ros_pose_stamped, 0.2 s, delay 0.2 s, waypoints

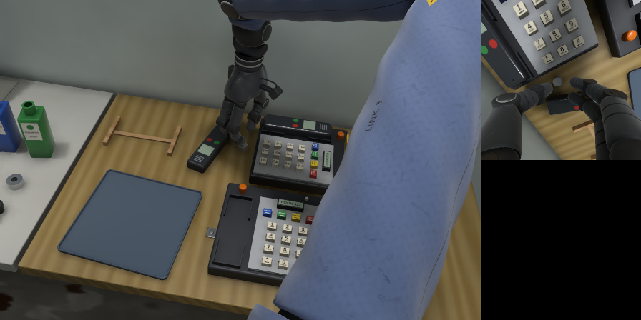R 853 -66 74, -1 -1 -100, -90 44 1, 29, tips 0 -27 176, 15 25 178, -15 25 178. Base. Camera 41 -224 806, 69 14 -71, 25 -97 6
pose: {position: {x: 0.8533, y: -0.0663, z: 0.0736}, orientation: {x: 0.530, y: -0.848, z: 0.001, w: 0.007}}
gripper: {position: 0.0293}
thumb: {thumb_x: 0.0000, thumb_y: -0.0267, thumb_z: 0.1765}
index: {index_x: 0.0152, index_y: 0.0253, index_z: 0.1784}
middle: {middle_x: -0.0152, middle_y: 0.0248, middle_z: 0.1784}
base: {forward: 0.0000, left: 0.0000, turn_left: 0.000}

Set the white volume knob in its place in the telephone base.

pose: {position: {x: 0.8643, y: -0.0664, z: 0.0555}, orientation: {x: 0.575, y: -0.818, z: 0.001, w: 0.002}}
gripper: {position: 0.0303}
thumb: {thumb_x: 0.0000, thumb_y: -0.0273, thumb_z: 0.1768}
index: {index_x: 0.0152, index_y: 0.0254, index_z: 0.1783}
middle: {middle_x: -0.0152, middle_y: 0.0250, middle_z: 0.1783}
base: {forward: 0.0001, left: 0.0001, turn_left: 0.000}
